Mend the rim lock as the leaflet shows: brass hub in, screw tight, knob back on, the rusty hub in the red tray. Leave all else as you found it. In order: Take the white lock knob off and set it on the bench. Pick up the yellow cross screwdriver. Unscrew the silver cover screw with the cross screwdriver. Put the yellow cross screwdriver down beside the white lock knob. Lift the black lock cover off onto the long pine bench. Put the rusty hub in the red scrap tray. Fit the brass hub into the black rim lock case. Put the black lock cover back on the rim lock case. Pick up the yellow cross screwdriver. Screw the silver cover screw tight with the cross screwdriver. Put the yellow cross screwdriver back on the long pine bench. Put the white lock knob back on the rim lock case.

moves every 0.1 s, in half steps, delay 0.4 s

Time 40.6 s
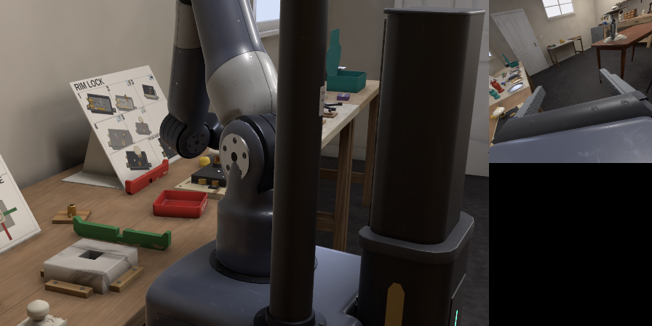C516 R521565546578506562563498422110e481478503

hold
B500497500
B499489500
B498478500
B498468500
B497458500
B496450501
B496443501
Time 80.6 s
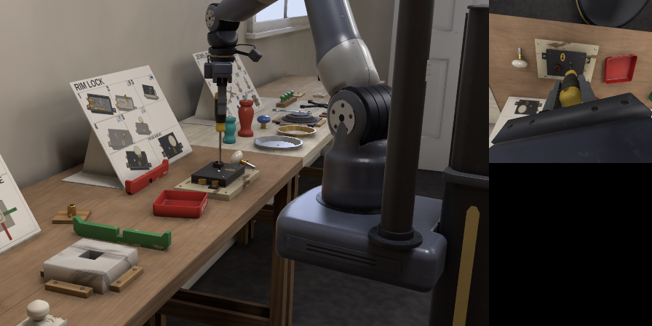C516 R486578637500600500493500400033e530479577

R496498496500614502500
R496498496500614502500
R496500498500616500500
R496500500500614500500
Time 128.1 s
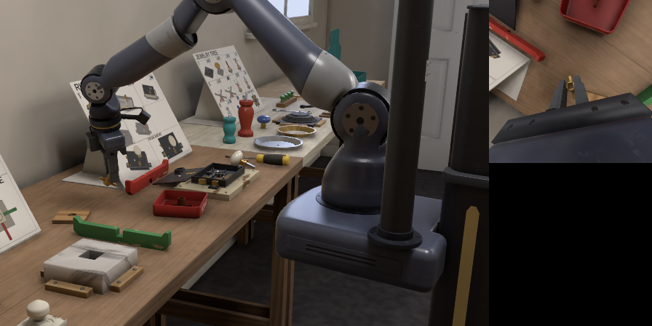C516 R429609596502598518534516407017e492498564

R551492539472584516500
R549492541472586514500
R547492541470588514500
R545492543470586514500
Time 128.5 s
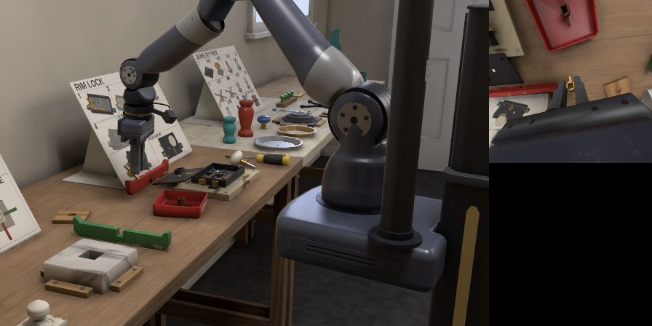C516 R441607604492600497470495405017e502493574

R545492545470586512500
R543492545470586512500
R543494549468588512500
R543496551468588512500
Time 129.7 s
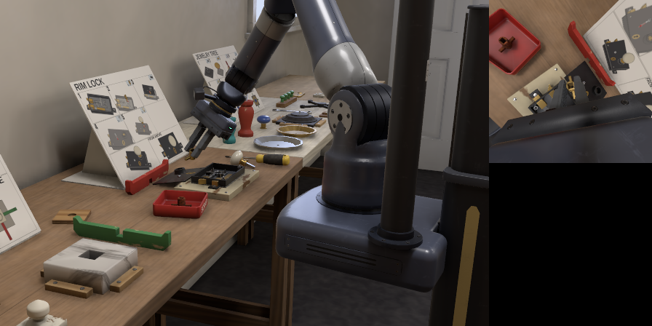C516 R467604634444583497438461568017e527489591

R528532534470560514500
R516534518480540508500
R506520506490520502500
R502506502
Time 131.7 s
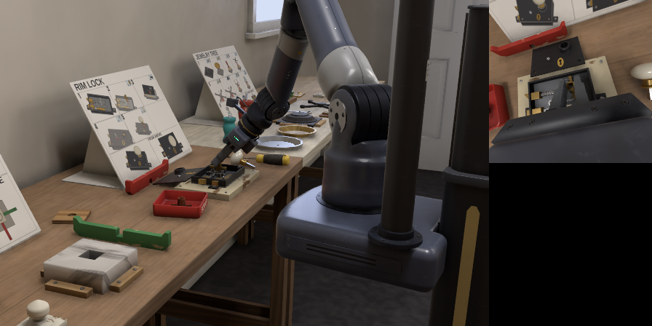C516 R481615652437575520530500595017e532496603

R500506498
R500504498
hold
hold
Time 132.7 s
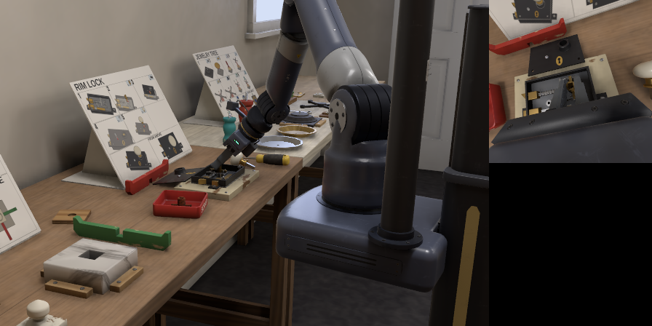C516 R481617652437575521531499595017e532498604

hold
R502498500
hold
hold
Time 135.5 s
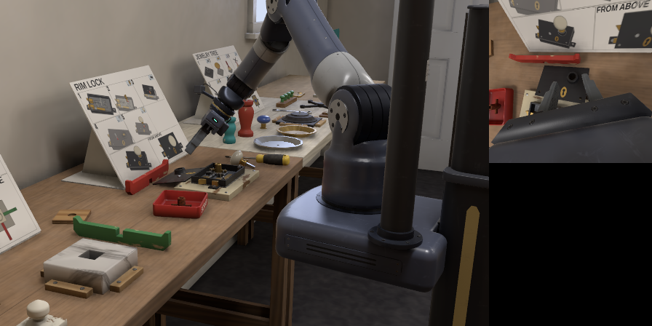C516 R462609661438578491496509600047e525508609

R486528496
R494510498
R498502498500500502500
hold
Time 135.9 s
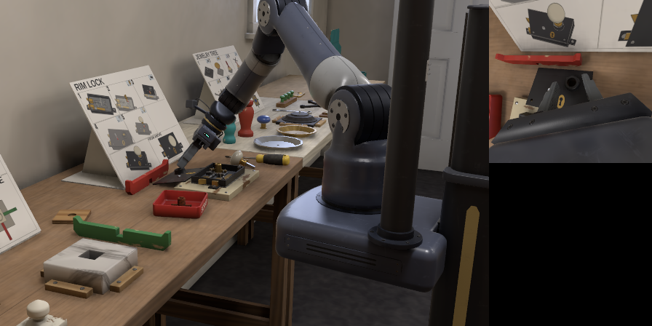C516 R456620660438578490496509599047e520515612

R502498498
hold
hold
R502498498500500500460
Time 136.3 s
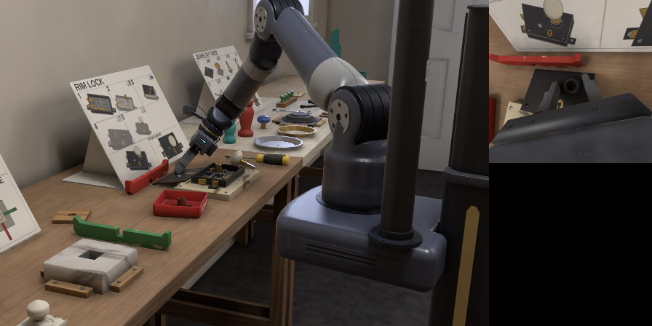C516 R455623660437577490496509600047e519518613

R502498498500500500460
R502498498500500500460
R500498498500500500466
hold
hold
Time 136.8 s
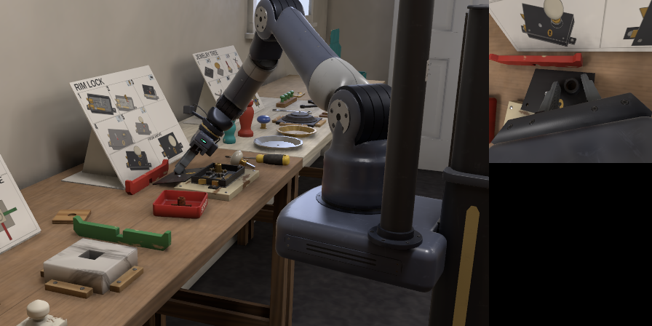C516 R455623660437577490496509600039e519518613

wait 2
R502472500
R506442498500500502500
R530422492504500508500
R558422483504500512500
R582436475506500516500
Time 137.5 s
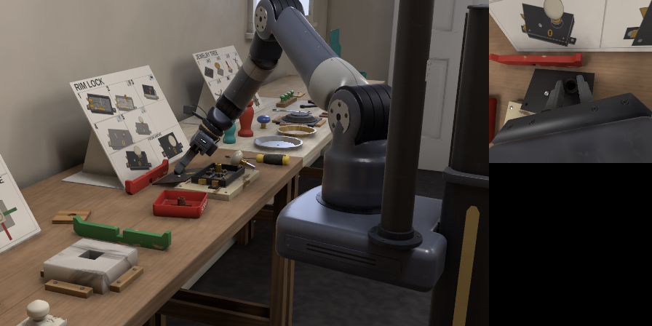C516 R455623660438578490496509599028e519516612

R592458471506500518500
R590486471504500518500
R580508475504500516500
R550526483504500510500
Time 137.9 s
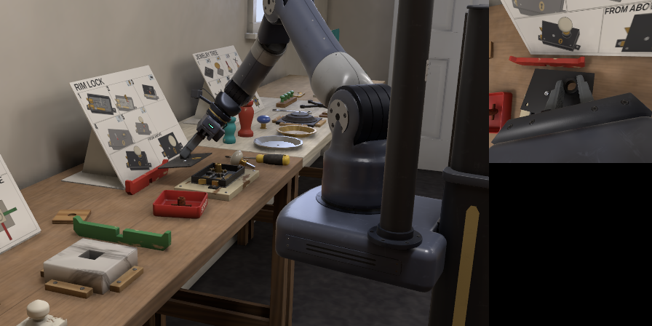C516 R461609658434575492496506600028e525506608

R520530492
R504520496500500502500
hold
R502498498498500500500
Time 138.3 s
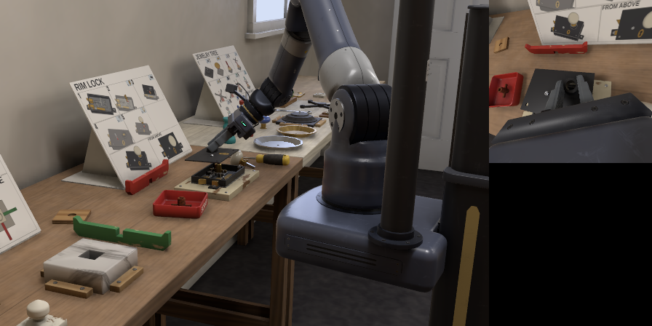C516 R479605652425566496496501600028e537499607

hold
hold
hold
R500500496500498502500
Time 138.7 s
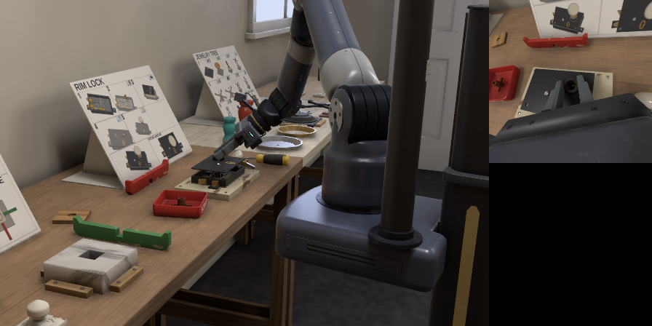C516 R482610651423564497496500600028e538501609

R500504494498494502500
R502506494
R502504498
R502504498
R500506498
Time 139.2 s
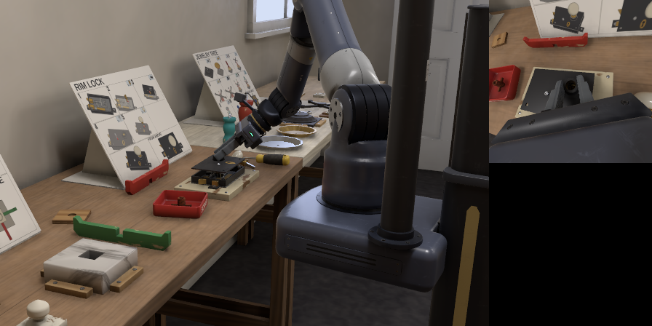C516 R482610651423564496495500600028e538501609

R500506498
R502504498
hold
hold
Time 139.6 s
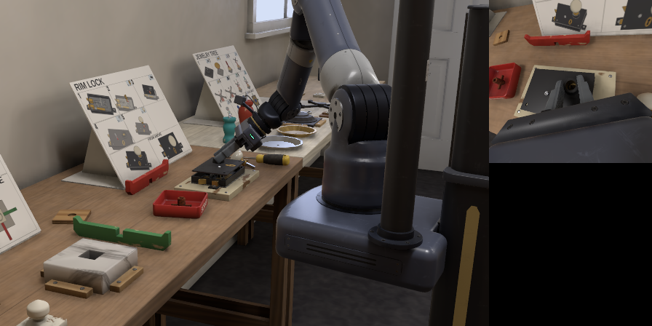C516 R482612651423564494493501600028e538503611

hold
R500500500500502500500
R500502500500504500500
R502506498
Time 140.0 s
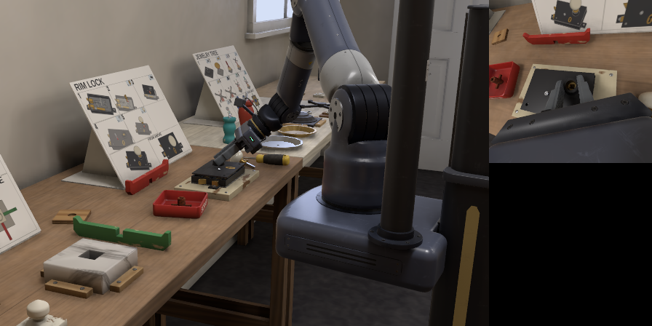C516 R482613651423564494493501600028e538504611

R502504498
R502502498
R500500498
hold
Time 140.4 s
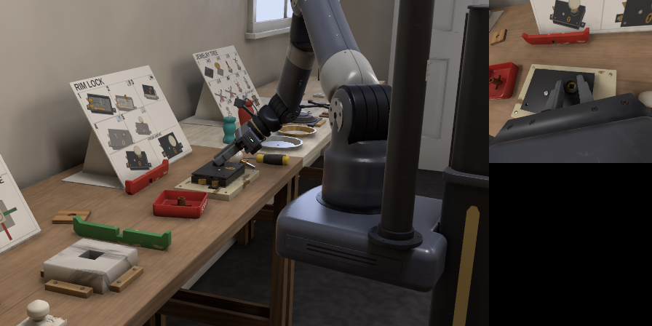C516 R482614651423564496495501600028e538504611

hold
R502498498
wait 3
R500498498500500500518
hold
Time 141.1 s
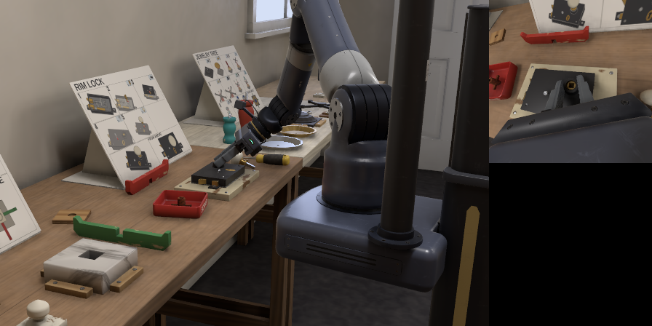C516 R482615651423564496496501600028e538505612

hold
hold
hold
hold
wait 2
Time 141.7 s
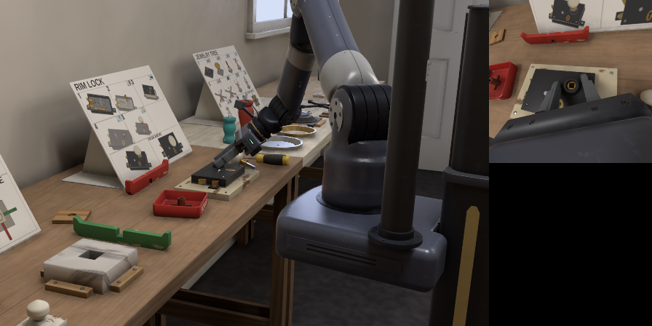C516 R482615651423564496496501600046e538505612

R504472502502502502503
R510446510502506506500
R536448536504514514500
R565468561504522520500
R581490575504524524500
R583506579504524522500
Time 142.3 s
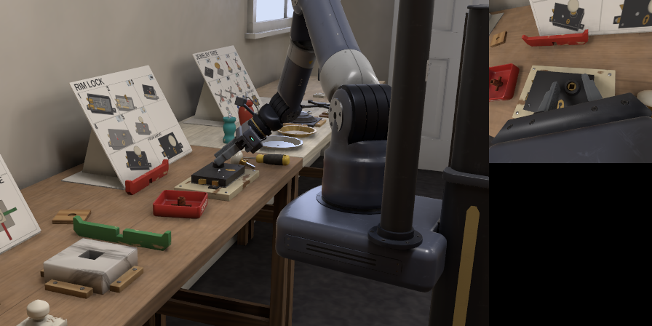C516 R482609652422562498498500600046e539501609

R581516577502522520500
R583520575502520520500
R583522575504518518500
R585522575504518516500
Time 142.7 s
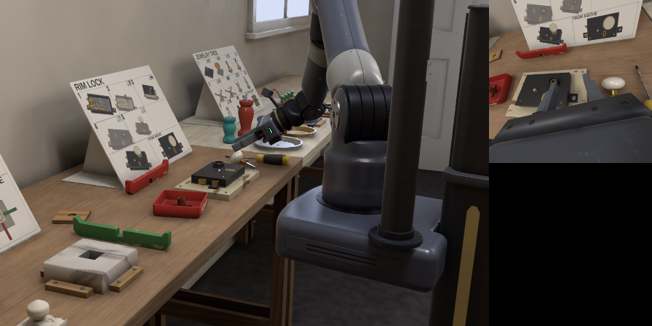C516 R498606667414549514515498599049e552505615

R577518569504514514500
R567514559502512510500
R549510543500508506500
R530504526502506504500
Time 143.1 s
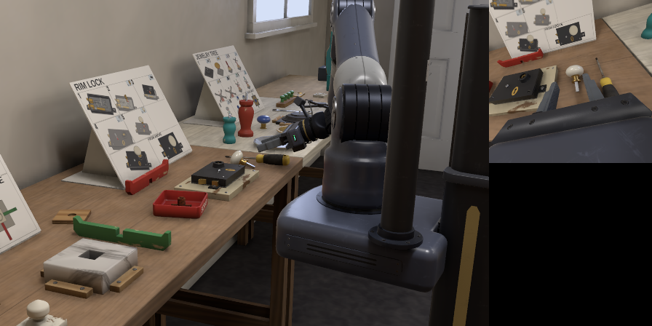C516 R516610684411536527528499596049e564518622

R514500512
hold
hold
hold
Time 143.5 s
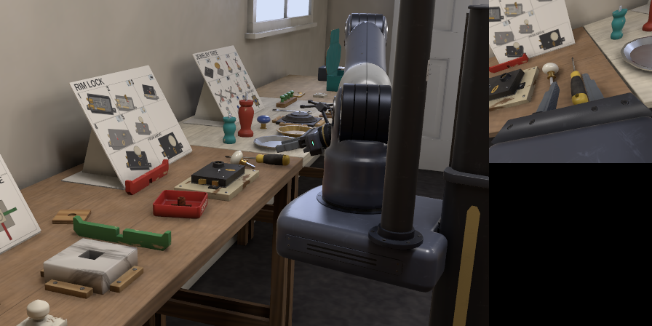C516 R527613694411531533534500594049e571527625

hold
hold
R498498498
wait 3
R480496504506498520500
R464498508513498540500
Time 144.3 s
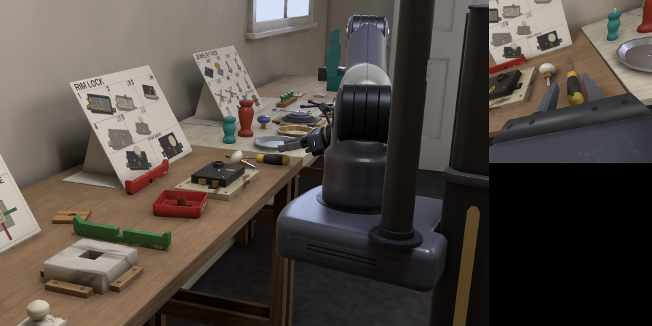C516 R528613694411531533535499594049e571527625

R466522508510498536500
R478542504506498522500
R484546502504500512500
R490538500
R496520500
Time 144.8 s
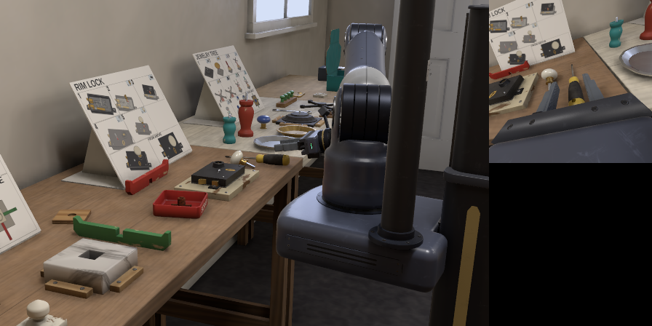C516 R524613695407516534534500594049e570534627

hold
hold
hold
R500498498500500500460
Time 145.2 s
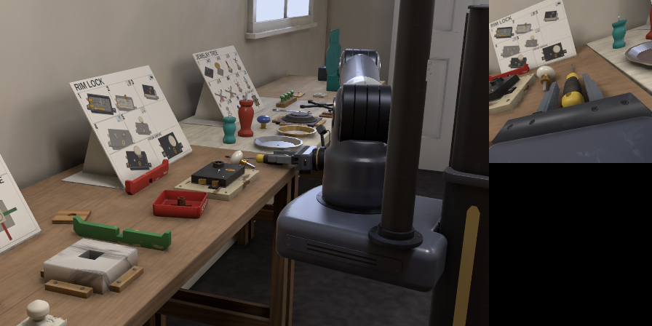C516 R520622696406505533534501594049e569549630

R500498498500500500460
R500498498500500500460
R500498498500500500462
hold
hold
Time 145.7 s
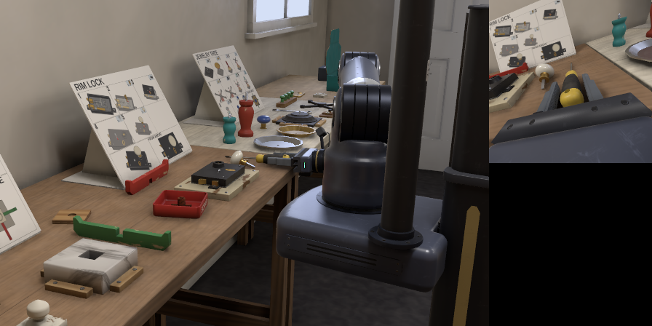C516 R520622697406505534534501594043e569549630

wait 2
R500470500518494490500
R502442498538488477500
R502428492558480467500
R502432484571472461500
R500434478579466457500
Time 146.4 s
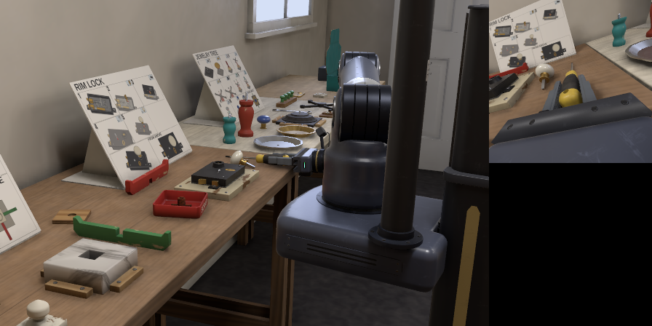C516 R520622696406506533533499594033e569547630

R498440474577462459500
R494442472577460461500
R492444470578456463500
R490444466578452465500
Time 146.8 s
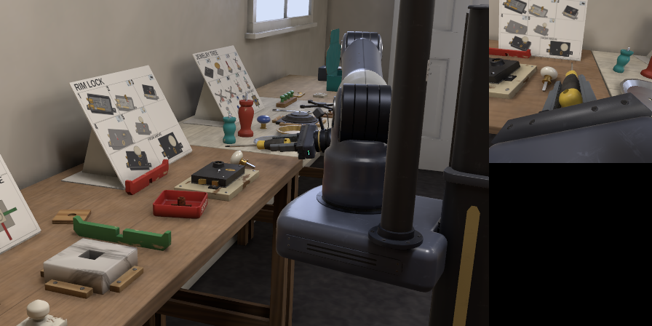C516 R521609695404516525516457589033e569535628

R488446464576450467500
R486450464572448469500
R484452464570444471500
R479454462570440471500
